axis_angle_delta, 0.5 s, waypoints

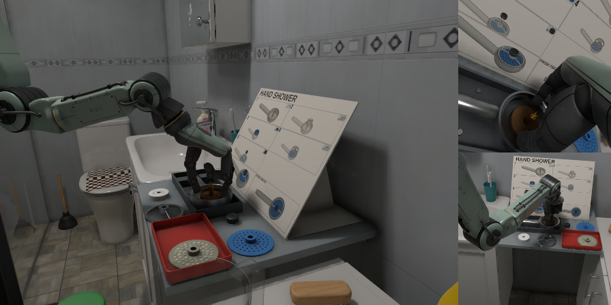R 664 17 57, -1 0 -100, 96 29 -1, 31, tips 20 21 149, 20 91 150, 8 52 90, -13 48 80. Base. Camera 826 -662 342, -16 95 -28, 99 16 -2

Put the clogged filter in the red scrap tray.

position: 0.0 0.0 -1.4; rotation: -0.12 -0.78 -0.61 0.1; thumb: 0.0 0.0 -0.1; index: 0.0 0.0 0.0; middle: 0.0 0.0 0.0; ring: 0.0 0.0 0.0
